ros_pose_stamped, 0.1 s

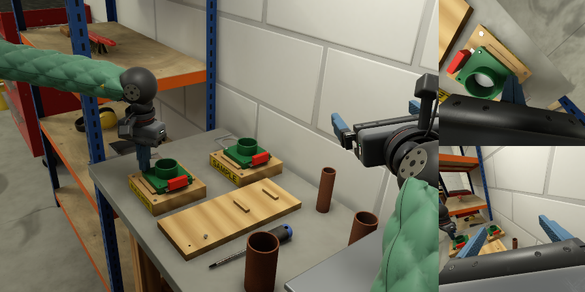R 874 -220 347, 68 73 -7, 73 -65 20, 110. L 748 279 74, -1 0 -100, -38 93 0, 0. Base. Camera 306 -479 599, 59 65 -48, 74 -67 2
right_pose: {position: {x: 0.8737, y: -0.2200, z: 0.3473}, orientation: {x: -0.638, y: -0.359, z: -0.648, w: 0.211}}
right_gripper: {position: 0.1100}
left_pose: {position: {x: 0.7477, y: 0.2793, z: 0.0745}, orientation: {x: 0.192, y: -0.981, z: 0.000, w: 0.003}}
left_gripper: {position: 0.0000}
base: {forward: 0.0000, left: 0.0000, turn_left: 0.000}

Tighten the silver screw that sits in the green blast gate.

right_pose: {position: {x: 0.8737, y: -0.2199, z: 0.3473}, orientation: {x: -0.638, y: -0.359, z: -0.648, w: 0.211}}
left_pose: {position: {x: 0.7480, y: 0.2790, z: 0.0674}, orientation: {x: 0.192, y: -0.981, z: 0.000, w: 0.003}}
left_gripper: {position: 0.0048}
base: {forward: -0.0002, left: 0.0000, turn_left: 0.000}
